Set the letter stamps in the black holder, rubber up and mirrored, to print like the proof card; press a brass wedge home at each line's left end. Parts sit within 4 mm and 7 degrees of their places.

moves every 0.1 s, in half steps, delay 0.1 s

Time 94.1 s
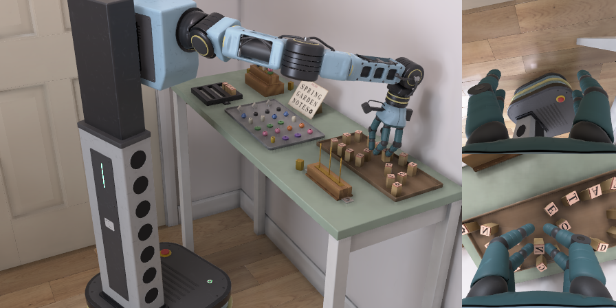C528 R603687603480598497483500599012t519486631i519514631m481516632r481484631e543616581 L389793741500600500595500530112t519566631i519434631m481434631r481566631e377663743

R498484500
Rm500496499r500503499
Rr500504499
hold
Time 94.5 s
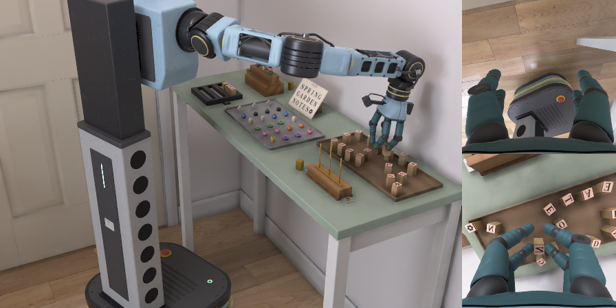C528 R603683603480598497483500599013t519485631i519514631m481516632r481484631e543614580 L389793741500600500595500530112t519566631i519434631m481434631r481566631e377663743

R496496499
R490480506500502500500m500496498
R484462517500504500500r500504499
R464454545500512500500r500505499
R441458573500518500500
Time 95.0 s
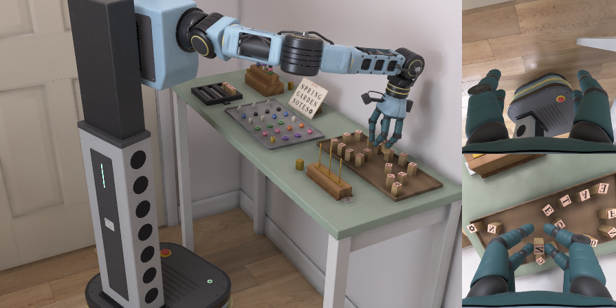C528 R602681604480598497484500599013t519485631i519514631m481515631r481484631e542612580 L389793741500600500595500530112t519566631i519434631m481434631r481566631e377663743

R418472603502526500500m500496499
R404484621502530500500m500495499r500505498
R399492628503532503500
R398496631503532503500r500505498
